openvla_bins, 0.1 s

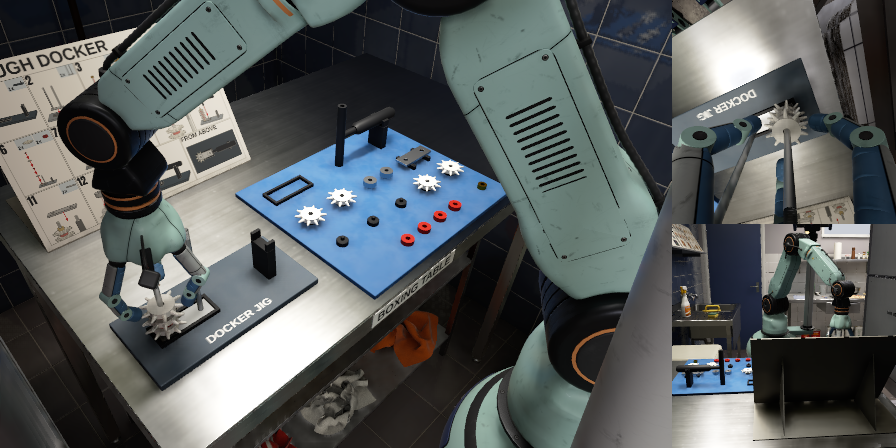R -229 90 657, -4 76 65, -99 -13 9, 59, tips 0 -36 146, 33 19 146, -34 19 146. Base. Camera 598, 4 -76 -65

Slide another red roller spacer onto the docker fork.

128 128 128 128 128 128 105 128 128 129 127 128 128 128 128 128 128 128 128
